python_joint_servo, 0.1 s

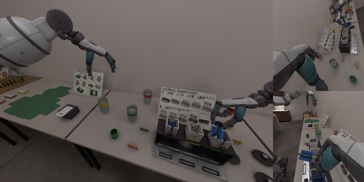R joints 132 57 -121 95 -33 65 137, 627 -236 293, -47 17 -87, 35 94 0, 10, tips 22 37 152, 23 79 154, 9 56 78. L joints 115 84 -67 113 106 -77 -10, 581 419 486, 2 2 -100, -75 66 0, 110, tips 22 7 153, 30 -123 155, 6 -123 155. Torso joints 483. Base. Camera 195 35 685, 76 33 -56, 39 -92 0
right.servo_j([2.302, 1.002, -2.110, 1.663, -0.572, 1.128, 2.391])
right.gripper.move(0.010)
right.move_thumb(0.022, 0.037, 0.152)
right.move_index(0.023, 0.079, 0.154)
right.move_middle(0.009, 0.056, 0.078)
left.servo_j([2.013, 1.465, -1.172, 1.964, 1.853, -1.339, -0.181])
left.gripper.move(0.110)
left.move_thumb(0.022, 0.007, 0.153)
left.move_index(0.030, -0.123, 0.155)
left.move_middle(0.006, -0.123, 0.155)
torso.move(0.483)
base.move(0.000, 0.000, 0.000)

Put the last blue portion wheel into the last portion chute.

right.servo_j([2.302, 1.002, -2.109, 1.662, -0.571, 1.129, 2.391])
right.gripper.move(0.000)
right.move_thumb(0.025, 0.058, 0.146)
right.move_index(0.026, 0.059, 0.148)
left.gripper.move(0.109)
base.move(-0.007, 0.030, -0.025)
